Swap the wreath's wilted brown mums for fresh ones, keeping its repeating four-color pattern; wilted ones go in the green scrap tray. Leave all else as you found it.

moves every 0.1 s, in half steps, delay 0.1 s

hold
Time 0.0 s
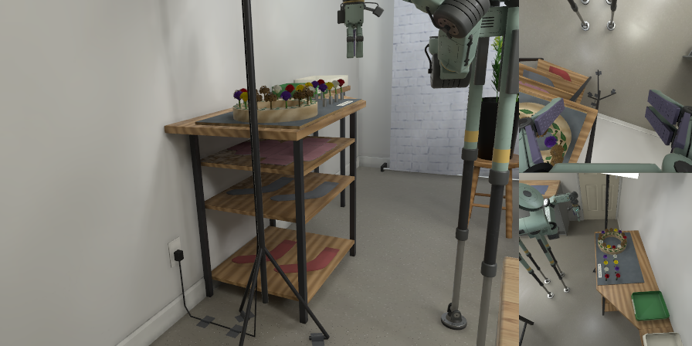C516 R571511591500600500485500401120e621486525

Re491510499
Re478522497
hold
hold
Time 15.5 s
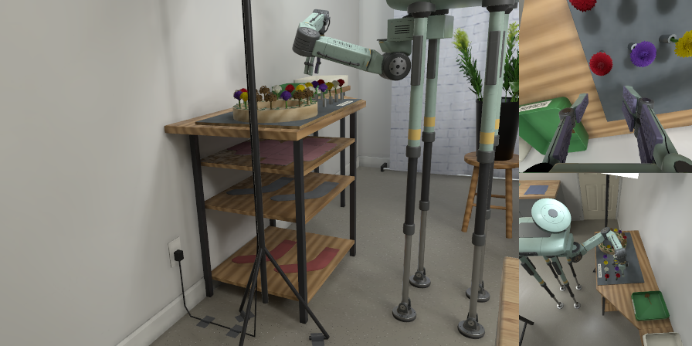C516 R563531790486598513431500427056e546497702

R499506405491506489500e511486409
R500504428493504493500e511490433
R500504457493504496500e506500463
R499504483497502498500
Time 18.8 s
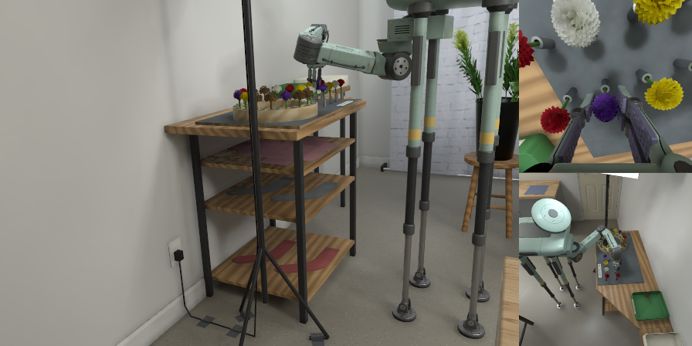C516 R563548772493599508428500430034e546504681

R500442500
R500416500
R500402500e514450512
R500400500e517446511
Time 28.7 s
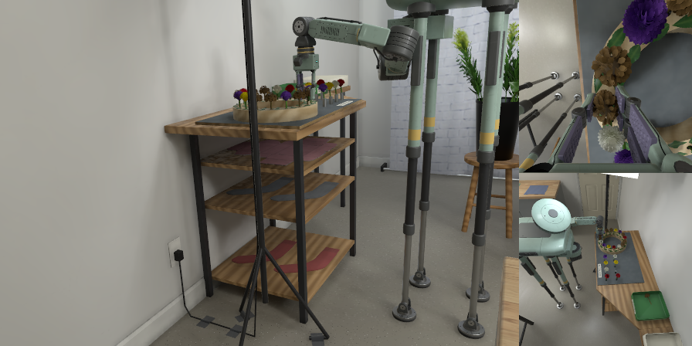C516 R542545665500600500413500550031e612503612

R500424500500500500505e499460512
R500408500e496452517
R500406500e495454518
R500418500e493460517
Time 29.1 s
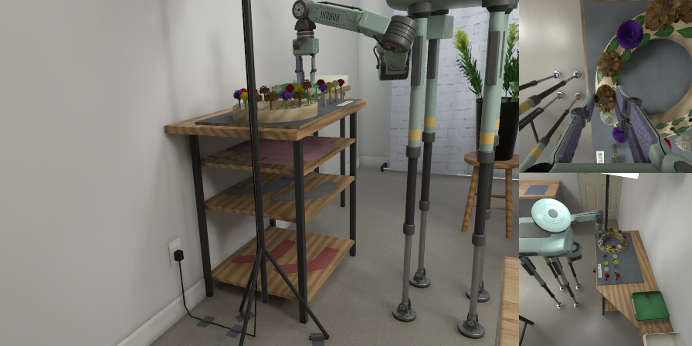C516 R542529665500600500413500550035e612496614

R500440500500500500497e494472513
R499464502e497482508
hold
R500498500
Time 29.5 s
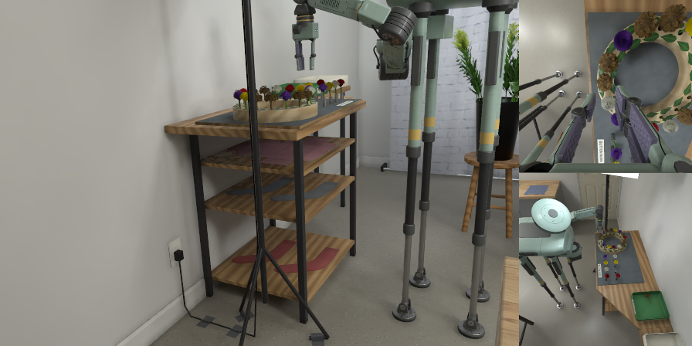C516 R542518665500600500413500550032e611490617

hold
hold
R500500500
hold
hold
R500500500500500500524
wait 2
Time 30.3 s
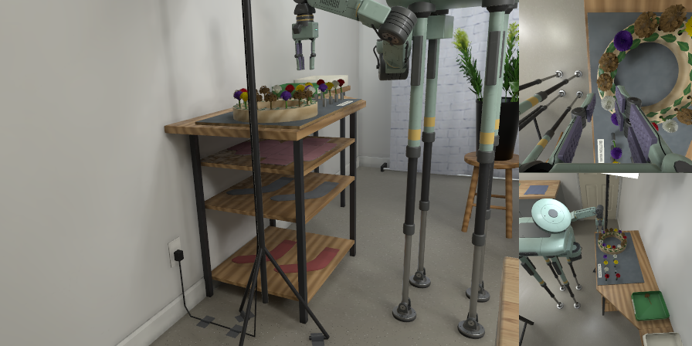C516 R542518665500600500413500550033e611490617

hold
hold
hold
R500510500
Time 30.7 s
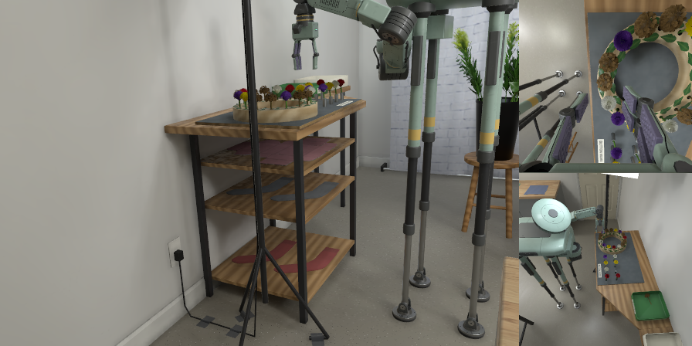C516 R542518665500600500413500550056e611490617

R499530497
R498558496e506528487
R496582495e507540483
R498592496e508546481
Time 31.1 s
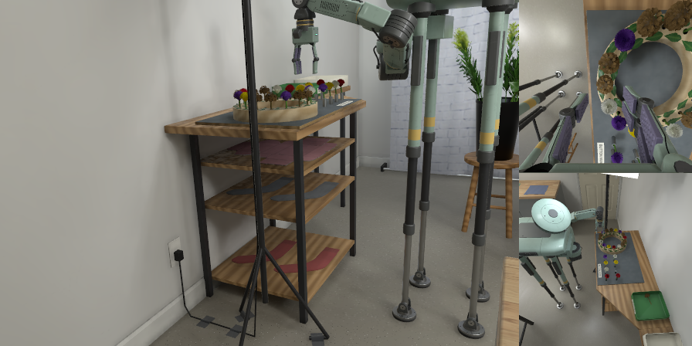C516 R542524665500600500413500550056e611493615

R499590497e507546483
R500574500e507538486
R500556500e504528491
R500536500e504518493
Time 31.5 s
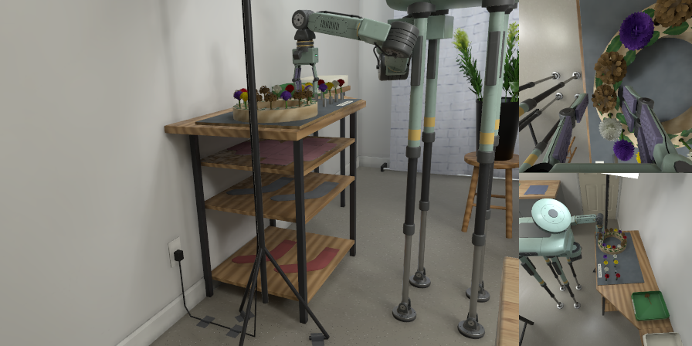C516 R542541664500600500413500550056e612501612

hold
R500504500
hold
hold
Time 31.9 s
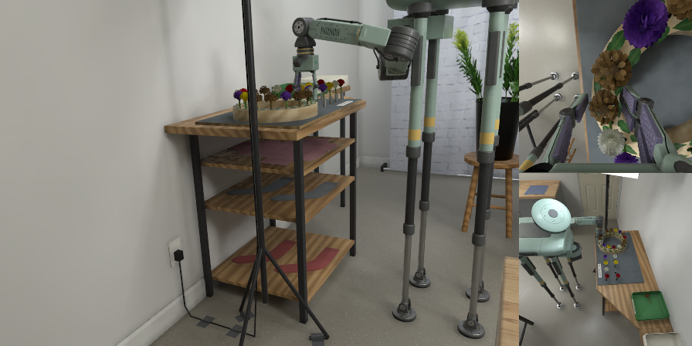C516 R542546664500600500413500550056e613504612

R500498500500500500474
hold
hold
hold
hold
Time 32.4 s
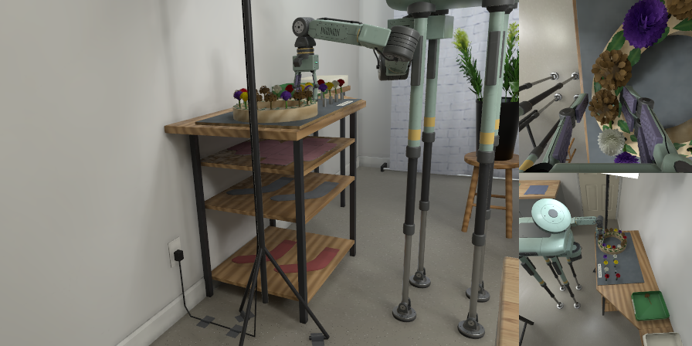C516 R542546664500600500413500550056e613504612

hold
hold
hold
hold
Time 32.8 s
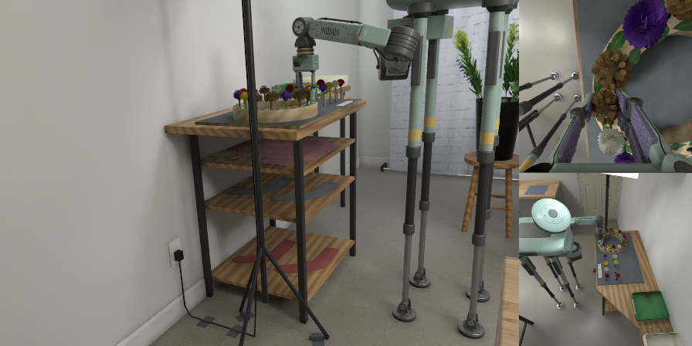C516 R542546664500600500413500550034e613504612

hold
R500492500
R498474499
R499446497
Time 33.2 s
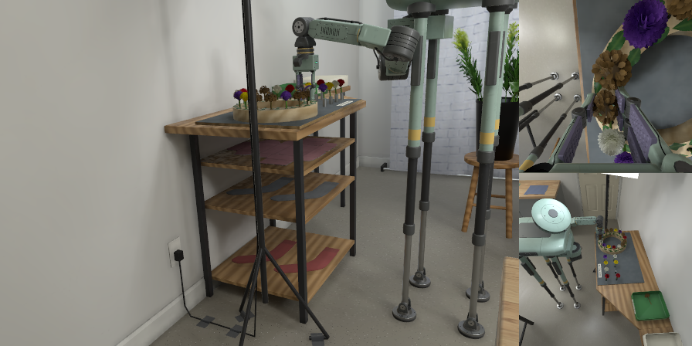C516 R542545664500600500413500550031e613503612

R498422496e497460512
R498410496e497452515
R498406496e495452518
R498418496e493460517
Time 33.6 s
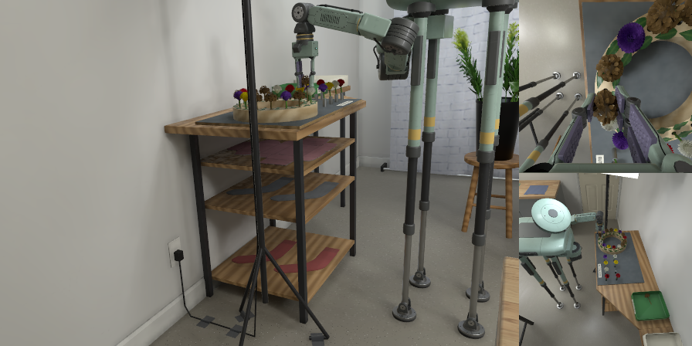C516 R541531664500600500413500550031e612497614

R499438497e496470514
R498466499e497482508
R500486500
hold
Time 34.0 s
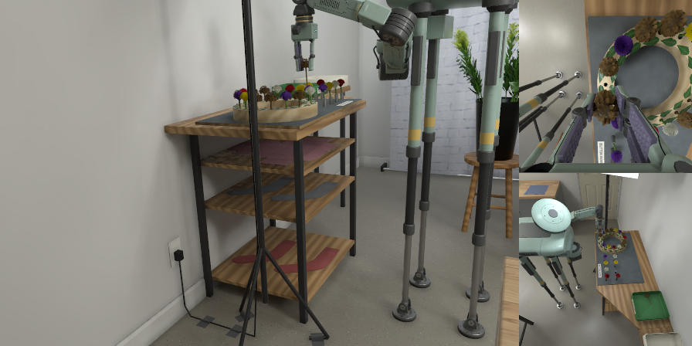C516 R541518663500600500413500550031e611490617

R500500500
hold
R501500513500498500500
R503502536503494499500e479508503
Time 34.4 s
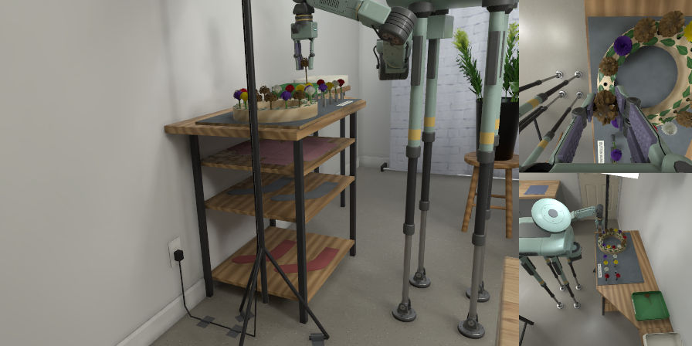C516 R541518663500600500413500550031e611490617

R505502568504488498500e467500509
R505504597508484496500e452496518
R509502617508480496500e444488525
R508502621509480497500e441492528
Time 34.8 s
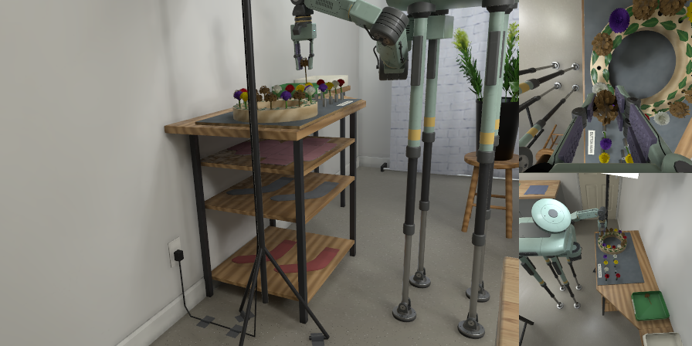C516 R542518679502600504409500542031e605489619

R510502622509480497500e436494531
R508504621509480497500e424508534
R508502621511478498500e423508540
R507502623511478498500e430498547
